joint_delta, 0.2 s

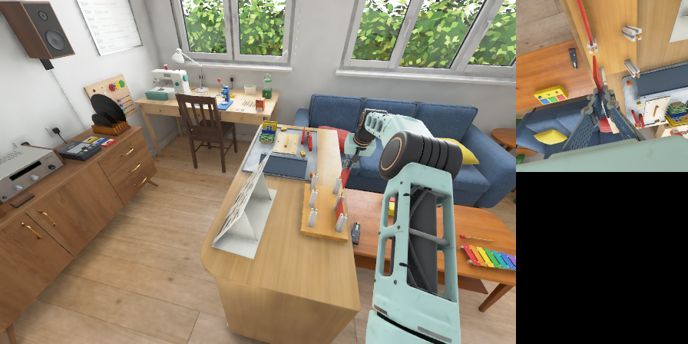R joints 10 59 10 50 -9 51 -2, 792 -71 255, 35 -1 -94, 0 100 -1, 5. Torso joints 443. Base. Camera 4 154 811, 75 17 -63, 22 -98 0

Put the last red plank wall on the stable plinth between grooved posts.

R500504499502500494500495 B500500500
